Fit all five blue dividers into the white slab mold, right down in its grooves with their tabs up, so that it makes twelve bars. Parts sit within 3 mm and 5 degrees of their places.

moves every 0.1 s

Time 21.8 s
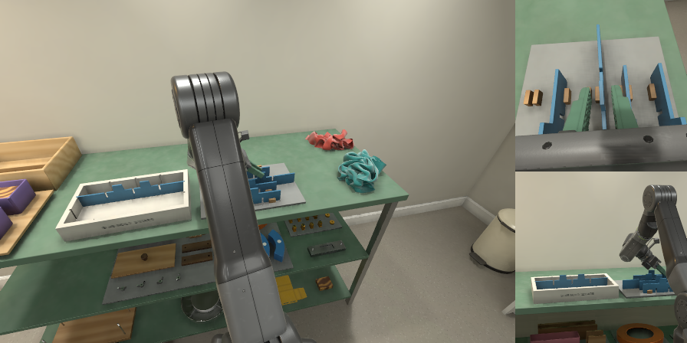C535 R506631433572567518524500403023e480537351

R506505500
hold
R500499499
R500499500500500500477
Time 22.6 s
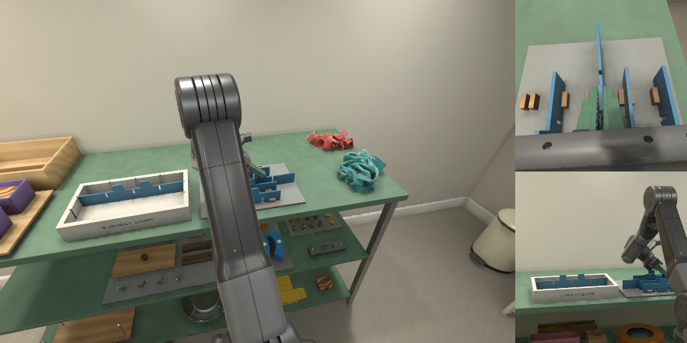C535 R508633433572567517524500403004e480537352

hold
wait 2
R500494499
R500486499
R500476498
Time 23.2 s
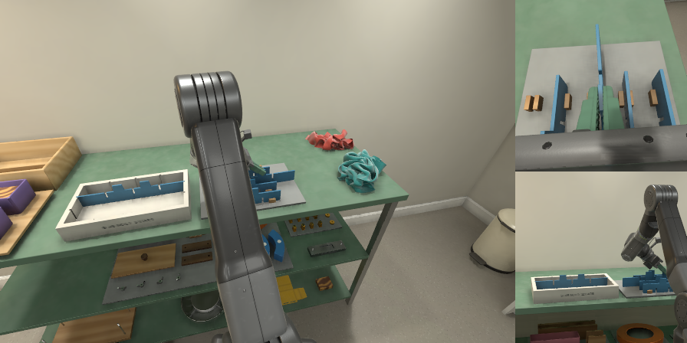C535 R508629433572567518524500403004e481536351

R500468498
R497464498501497500500
R494465497501494500500
R489473496500490500500
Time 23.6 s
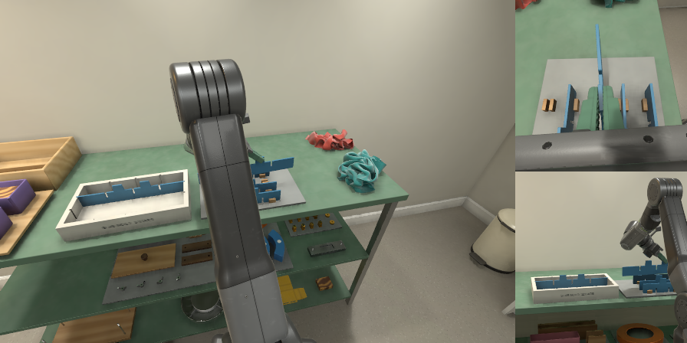C535 R506614432571567523530501405004e482530343

R485482497500487500500
R480491497500484500500
R474497497500481501500
R469499496500478500500
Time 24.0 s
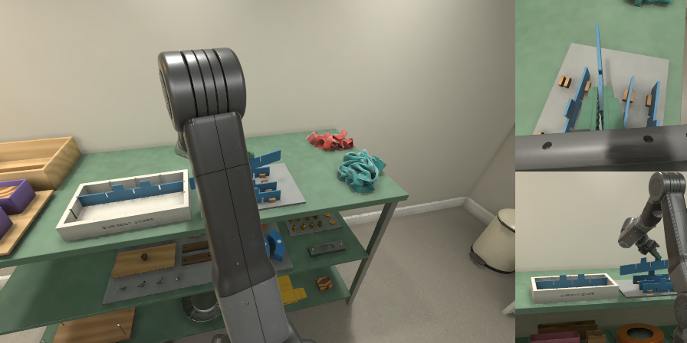C535 R495611431562567540554500416004e482525335

R465499495500475500500
R463499494500473500500
R462499493500472500500
R461499492500471501500
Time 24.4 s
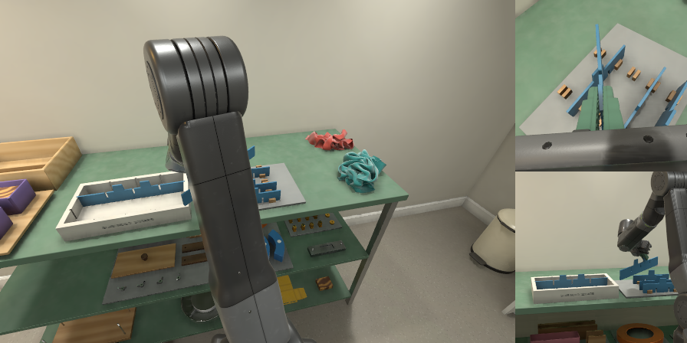C535 R479611429542566562583499444004e483521325

R460499492500471501500
R460500491501471500500
R460500490501471500500
R460500489501470501500
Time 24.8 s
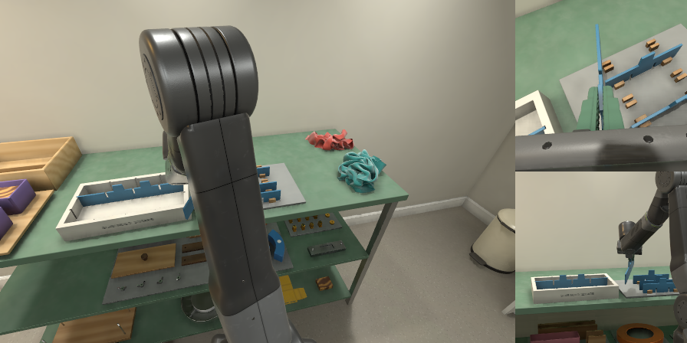C535 R461611426512566575599500485004e486518318

R459499488500470501500
R459499488500471500500
R459499487501471500500
R460500486500470501500
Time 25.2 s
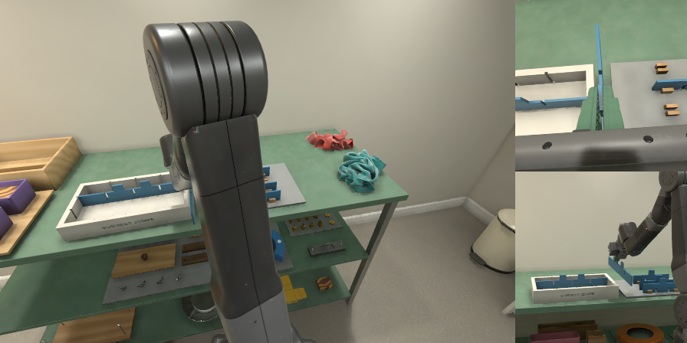C535 R442611420479565573596499529004e488517315

R460500485499470501500
R460499485500471501500
R460499485500471500500
R461499484500471500500
